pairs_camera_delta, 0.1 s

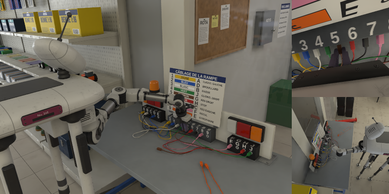R 251 206 1560, 25 82 51, 67 24 -70, 12. Base. Camera 800, -6 -94 -35

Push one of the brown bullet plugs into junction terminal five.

position x=+4 y=-2 z=+3 rotation rx=+0.4 ry=+0.3 rz=-0.5 grip=-12 | base forward=+0 left=+0 turn_left=+0.0
